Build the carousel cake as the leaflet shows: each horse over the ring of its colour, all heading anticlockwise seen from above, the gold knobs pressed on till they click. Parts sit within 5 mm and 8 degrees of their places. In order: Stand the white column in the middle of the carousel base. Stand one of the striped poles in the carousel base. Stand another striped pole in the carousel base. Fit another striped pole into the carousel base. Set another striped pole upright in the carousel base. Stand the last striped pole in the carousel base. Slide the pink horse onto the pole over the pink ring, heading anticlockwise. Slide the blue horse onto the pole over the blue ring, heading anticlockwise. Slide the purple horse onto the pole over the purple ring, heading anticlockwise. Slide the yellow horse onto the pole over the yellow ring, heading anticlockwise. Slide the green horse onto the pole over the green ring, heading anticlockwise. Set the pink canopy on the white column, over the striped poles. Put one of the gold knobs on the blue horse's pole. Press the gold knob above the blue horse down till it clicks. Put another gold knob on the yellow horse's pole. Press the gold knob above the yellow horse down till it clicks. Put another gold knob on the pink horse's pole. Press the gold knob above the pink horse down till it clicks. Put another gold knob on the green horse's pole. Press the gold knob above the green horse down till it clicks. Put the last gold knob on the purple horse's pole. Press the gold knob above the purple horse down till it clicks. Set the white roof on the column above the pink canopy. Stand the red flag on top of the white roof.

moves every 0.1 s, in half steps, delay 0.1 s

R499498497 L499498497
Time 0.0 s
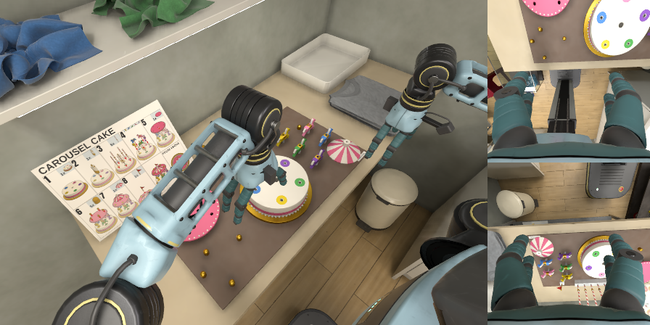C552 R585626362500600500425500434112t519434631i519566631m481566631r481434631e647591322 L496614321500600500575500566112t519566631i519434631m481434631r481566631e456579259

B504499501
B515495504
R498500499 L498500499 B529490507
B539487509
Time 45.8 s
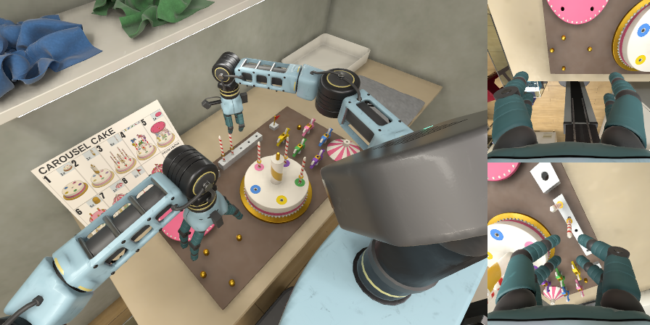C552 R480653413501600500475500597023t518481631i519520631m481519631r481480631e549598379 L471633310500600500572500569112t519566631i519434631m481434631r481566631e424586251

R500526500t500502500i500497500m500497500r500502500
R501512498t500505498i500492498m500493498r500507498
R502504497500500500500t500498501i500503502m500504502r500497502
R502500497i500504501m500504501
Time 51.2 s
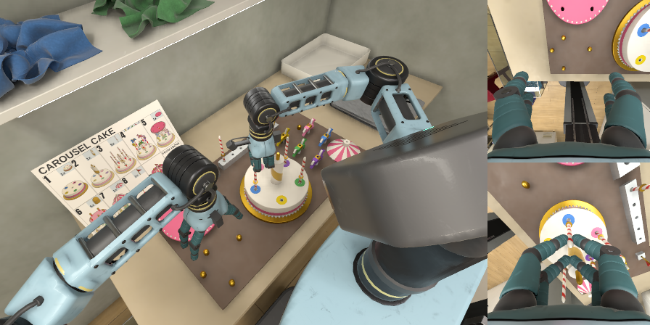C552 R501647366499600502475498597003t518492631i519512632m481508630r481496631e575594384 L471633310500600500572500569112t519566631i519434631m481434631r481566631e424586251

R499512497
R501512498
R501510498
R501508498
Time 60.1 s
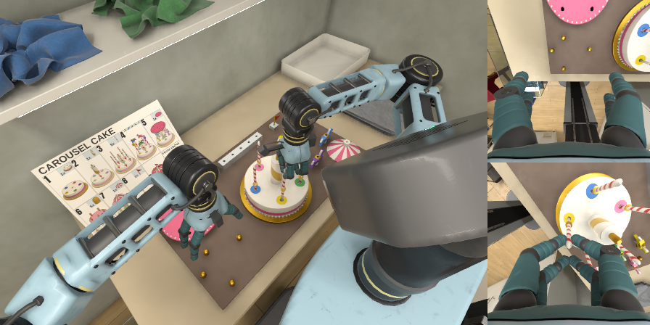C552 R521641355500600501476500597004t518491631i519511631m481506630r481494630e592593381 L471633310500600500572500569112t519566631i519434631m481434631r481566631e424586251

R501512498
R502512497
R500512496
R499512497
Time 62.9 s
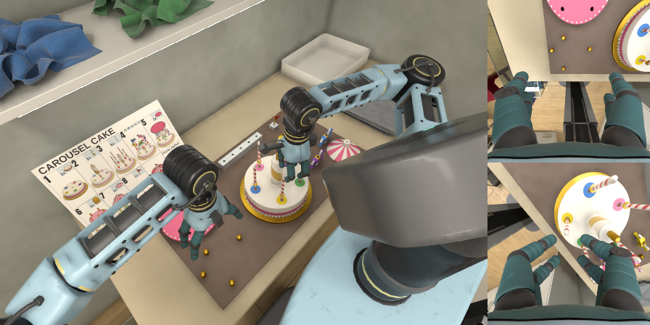C552 R522640356500600501481499598040t518472631i519528631m481525631r481475631e594592381 L471633310500600500572500569112t519566631i519434631m481434631r481566631e424586251

R546496613502572508500
R552510626502586508500r500498500
R553516632503598509500m500501500
R552518629507606512500
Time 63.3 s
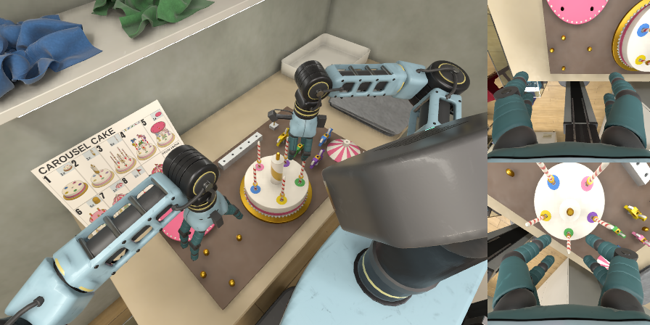C552 R529637374495600501519500598048t518467631i519532631m481532631r481468631e607595376 L471633310500600500572500569112t519566631i519434631m481434631r481566631e424586251

R550518625510610511500
R549518622512610508500
R548518621513610506500
R548522621516610505500
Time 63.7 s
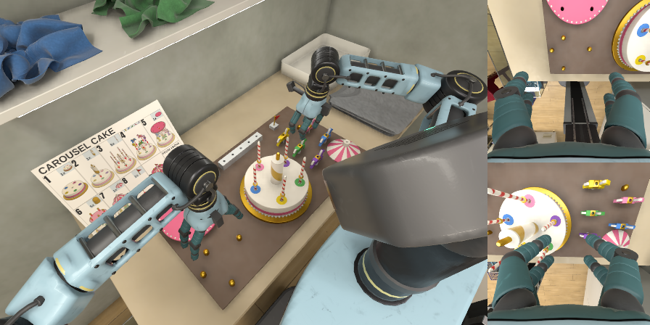C552 R537640397492599509575501566049t518467631i519532631m481532631r481468631e614598371 L471633310500600500572500569112t519566631i519434631m481434631r481566631e424586251

R547526623517612504500
R545536622516612501500
R543546621516610498500e460498524
R542562615517604496500e450500530
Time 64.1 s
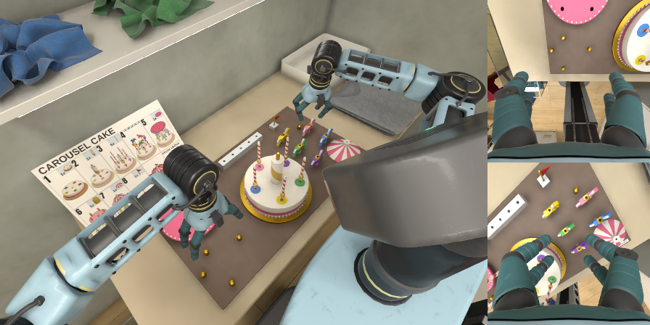C552 R546645420499598519600500505049t518467631i519532631m481532631r481468631e613599372 L471633310500600500572500569112t519566631i519434631m481434631r481566631e424586251

R539580606516596494500e439504532
R533594588514584493500e436512533
R524602566512570493500
R516594541509550497500
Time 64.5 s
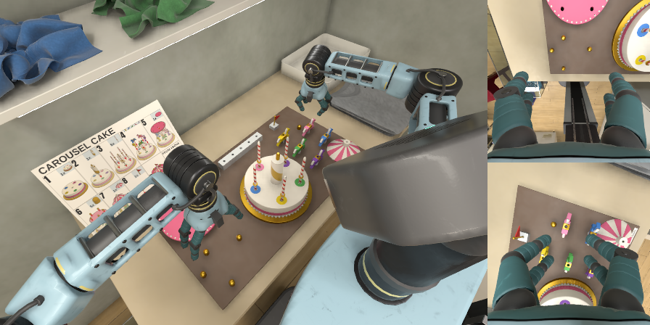C552 R553658439515596522585499448049t518467631i519532631m481532631r481468631e603599378 L471633310500600500572500569112t519566631i519434631m481434631r481566631e424586251

R509576520507530497500
R503552507
R500530500
R499516497
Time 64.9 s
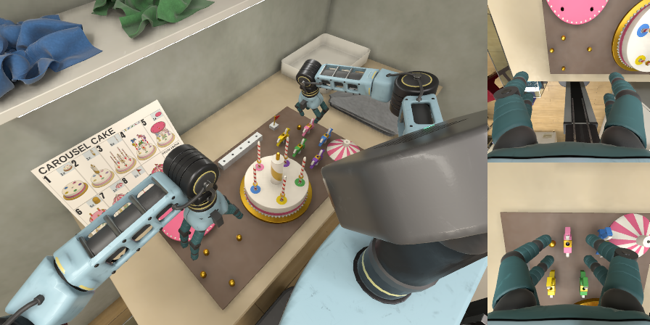C552 R555673445522595521570499429049t518467631i519532631m481532631r481468631e596603381 L471633310500600500572500569112t519566631i519434631m481434631r481566631e424586251

hold
hold
hold
hold
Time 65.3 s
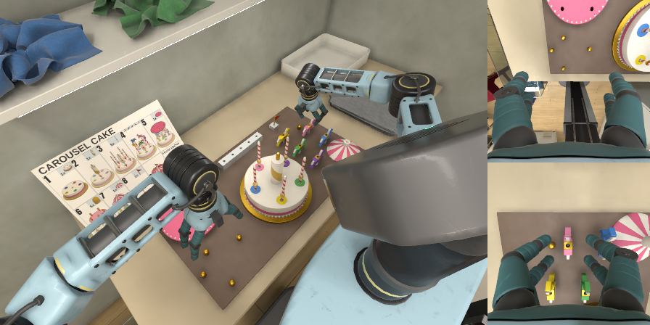C552 R555674445522595521571500429049t518467631i519532631m481532631r481468631e596603381 L471633310500600500572500569112t519566631i519434631m481434631r481566631e424586251

hold
R499498497
R498498496
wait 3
R499512497t500505500i500495500m500495500r500505500
R499528497502502501500
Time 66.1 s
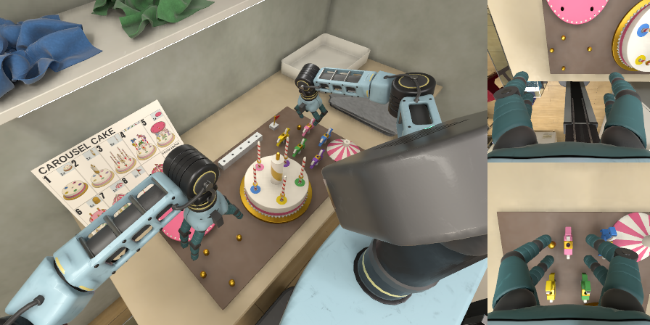C552 R555674445522595521571500429049t518467631i519532631m481532631r481468631e596603381 L471633310500600500572500569112t519566631i519434631m481434631r481566631e424586251

R499546497t500505500i500495500m500495500r500505500
R500552500t500505500i500495500m500495500r500505500
R500546500t500505500i500495500m500495500r500506500
R499532497500502500500t500505500i500495500m500495500
